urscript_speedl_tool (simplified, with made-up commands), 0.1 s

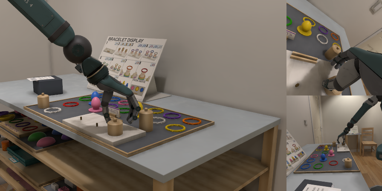R -70 277 880, 0 100 0, 97 1 25, 46, tips 19 17 124, 24 78 125, 6 78 125. Base. Camera 1135, 0 23 97, 100 0 0

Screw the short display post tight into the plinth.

speedl(in_tool([-0.006, -0.133, 0.002, 0.00, 0.00, 0.00]), a=5)
rq_move(137)
set_thumb([-0.014, -0.025, 0.003])
set_index([0.000, 0.000, 0.000])
set_middle([0.000, 0.000, 0.000])
set_base([0.000, 0.000, 0.00])
